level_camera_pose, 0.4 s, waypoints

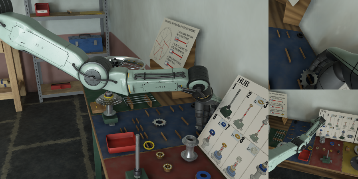R 275 533 933, 2 100 0, 64 -1 76, 46, tips 19 25 149, 31 89 150, 8 93 150, -13 51 68. Base. Camera 586, 0 38 92, 100 1 0
R569633483502600500564499576046t500500500i500500500m500500500r500500500 B500500500

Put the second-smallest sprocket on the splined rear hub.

R569609483501600500564499576032t501511498i499493499m500496499r500500501
